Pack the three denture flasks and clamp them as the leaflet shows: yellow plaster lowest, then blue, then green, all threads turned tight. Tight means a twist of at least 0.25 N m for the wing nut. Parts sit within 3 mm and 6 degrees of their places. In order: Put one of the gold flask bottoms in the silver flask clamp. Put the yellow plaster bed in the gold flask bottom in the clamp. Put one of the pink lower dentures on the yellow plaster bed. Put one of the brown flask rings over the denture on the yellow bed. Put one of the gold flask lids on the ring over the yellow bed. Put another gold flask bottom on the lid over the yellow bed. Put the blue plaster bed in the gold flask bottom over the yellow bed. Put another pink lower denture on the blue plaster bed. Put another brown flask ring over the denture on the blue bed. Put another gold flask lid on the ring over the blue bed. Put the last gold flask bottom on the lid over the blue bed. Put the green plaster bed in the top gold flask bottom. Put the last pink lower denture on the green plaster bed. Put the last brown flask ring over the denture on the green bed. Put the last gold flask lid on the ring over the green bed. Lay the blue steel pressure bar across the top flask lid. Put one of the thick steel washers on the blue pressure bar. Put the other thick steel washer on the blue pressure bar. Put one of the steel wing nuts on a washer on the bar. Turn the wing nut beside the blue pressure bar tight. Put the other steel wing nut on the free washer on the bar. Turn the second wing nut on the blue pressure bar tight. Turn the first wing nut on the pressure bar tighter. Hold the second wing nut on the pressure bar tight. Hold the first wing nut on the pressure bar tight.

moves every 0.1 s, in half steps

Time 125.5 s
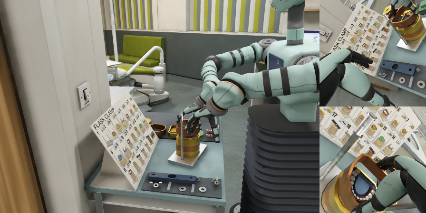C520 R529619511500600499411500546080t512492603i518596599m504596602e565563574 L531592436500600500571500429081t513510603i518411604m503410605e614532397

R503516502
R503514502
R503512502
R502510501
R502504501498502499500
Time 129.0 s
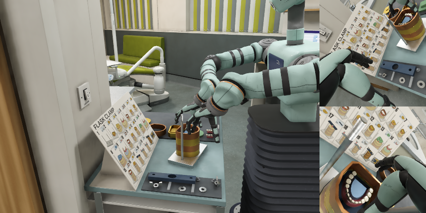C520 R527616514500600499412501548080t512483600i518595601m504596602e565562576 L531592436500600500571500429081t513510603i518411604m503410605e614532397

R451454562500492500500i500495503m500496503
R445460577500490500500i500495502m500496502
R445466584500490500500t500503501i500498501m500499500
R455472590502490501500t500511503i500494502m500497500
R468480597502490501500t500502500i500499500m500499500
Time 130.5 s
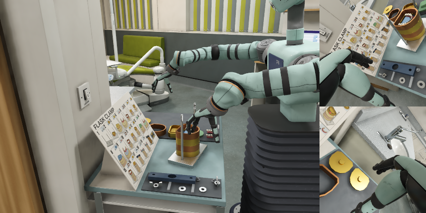C520 R499601591500600500402500521080t512489603i518589604m504590605e581557634 L531592436500600500571500429081t513510603i518411604m503410605e614532397

R488528574
R492530546
R498522524502500501500
R502508508
hold
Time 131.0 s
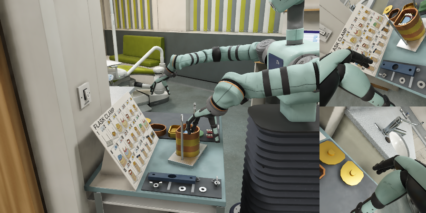C520 R497608602500600500402500521080t512489603i518589604m504590605e584560637 L531592436500600500571500429081t513510603i518411604m503410605e614532397

hold
hold
hold
R500498500
hold
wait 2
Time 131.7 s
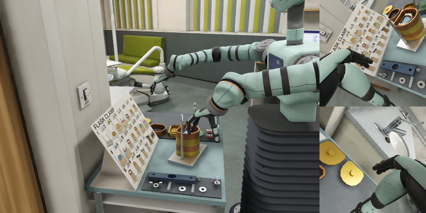C520 R497608602500600500402500521080t512489603i518589604m504590605e584560637 L531592436500600500571500429081t513510603i518411604m503410605e614532397

R503502499 L502500501
R503514499e496518500 L502512501e496516500
R502528501e494540503 L502526501e495526501
R501540503e493558505 L502540501e493530505
R499548502498500499500e493564505 L499546502501500498500e490530506
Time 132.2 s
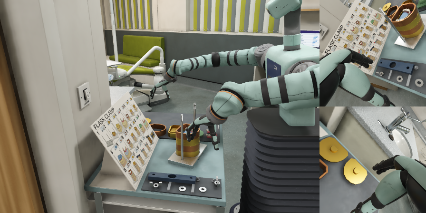C520 R496616602501600500402500521080t512489603i518589604m504590605e583568637 L531600436500600500571500429081t513510603i518411604m503410605e614536397

R502554501e493566505 L502550501e487530506
R503546502e493558505 L503544502e491524508
R503536502e492550507 L504538500e491520508
R503532502500500500500e490548506 L504532500e491518511
R503534499e490550506 L504532500498500499500e491518511
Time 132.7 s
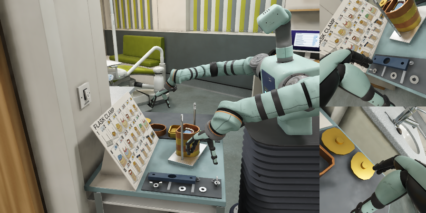C520 R497629602501600500402501521080t512489603i518589604m504590605e581584640 L531613436501600500571500429081t513510603i518411604m503410605e611541400

R502536501e490550506 L502534501e490522510
R502534501e491548508 L502534501e491524511
R502534501e489550507 L504534500e494528510
R502534501e489552507 L504536500e495532509
R503532502e489552507 L503534499e496534507
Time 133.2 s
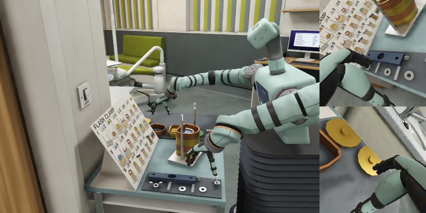C520 R496640602501600500402501521080t512489603i518589604m504590605e579598643 L531624437501600500571499429081t513510603i518411604m503410605e610547403

R503528499e488548509 L503528499502500501500e499536506
R503516499e488542509 L504518500e506534510
R504500500501500503500e492526507 L504504500499500502500e507524504
R504494500
L507494500
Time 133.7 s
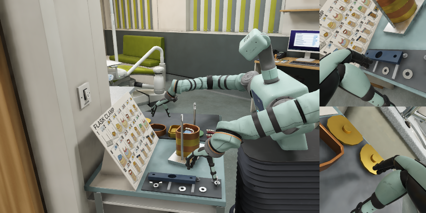C520 R497642602500600500402500521080t512489603i518589604m504590605e578606645 L531627437500600500571500430081t513510603i518411604m503410605e612553405

hold
hold
hold
Rm500498500 L500500500
Ri498500500m500483499
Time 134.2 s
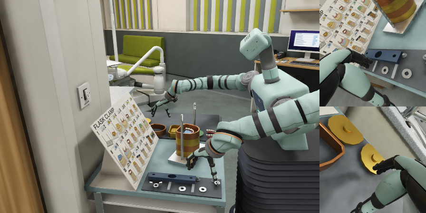C520 R497643602500600500402500521080t512489603i518589604m504589605e578606645 L531627436500600500571500430081t513510603i518411604m503410605e612553405

Ri496500500m500462488
Ri495500499m501453469
Ri497500500m502464463
Rm501483472
hold
